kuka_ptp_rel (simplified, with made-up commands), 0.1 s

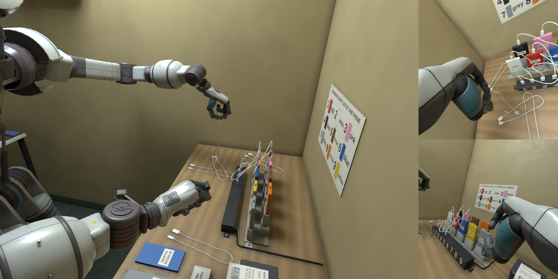R joints 35 68 -48 118 -29 -14 110, 645 -217 223, 50 51 -70, 76 14 64, 9, tips 24 38 134, 26 79 136, 9 54 93. L joints 76 57 -62 98 52 -67 43, 782 347 275, 1 0 -100, -100 -5 -1, 0, tips 24 -49 133, 28 -66 135, 9 -56 79. Torso joints 542. Base. Camera 611 -797 718, 9 89 -44, 100 -10 2

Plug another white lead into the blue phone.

R: PTP_REL {A1 0.11, A2 0.04, A3 -0.01, A4 0.04, A5 0.05, A6 -0.01, A7 -0.01}
R: GRIP(8.5)
L: PTP_REL {A1 1.14, A2 0.08, A3 0.11, A4 0.32, A5 0.73, A6 -1.05, A7 -0.15}
